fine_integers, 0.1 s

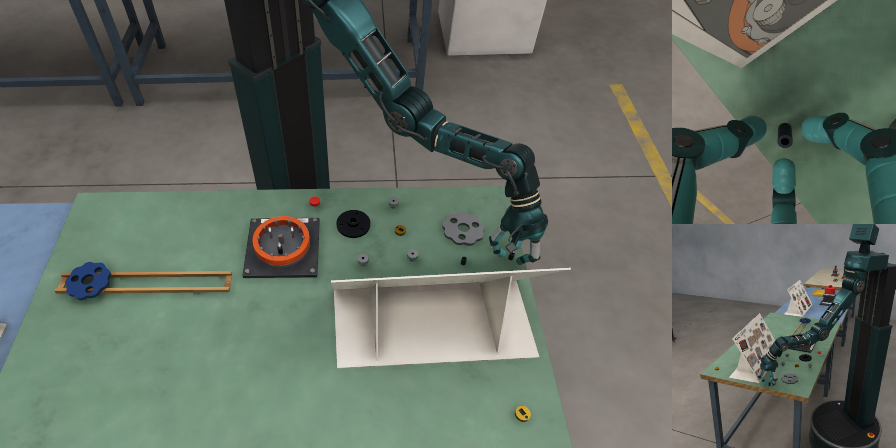R 643 54 828, 0 0 -100, -97 26 0, 32, tips 0 -24 153, 21 12 152, -22 12 153. Base. Camera 924 -741 1859, -48 42 -77, 69 72 -4
64280,5402,82765,19121,-24901,-34,3248,0,-2438,15298,2109,1218,15239,-2154,1244,15269,0,0,0

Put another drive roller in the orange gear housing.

64298,5390,81923,19135,-24912,-2,3256,0,-2444,15297,2146,1193,15318,-2183,1214,15264,12,0,5
